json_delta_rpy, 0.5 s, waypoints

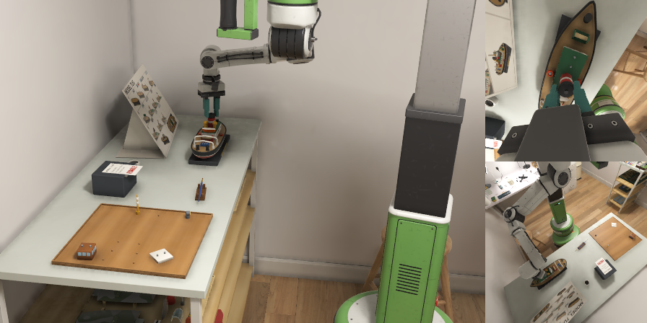R 741 -356 988, 0 0 -100, -72 -69 0, 29. Base. Camera -148 1606 1692, 33 -86 -39, -93 -37 2

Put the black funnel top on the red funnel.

{"arm": {"position": {"x": 0.2, "y": -0.1, "z": -2.4}, "grip": 0.47}}
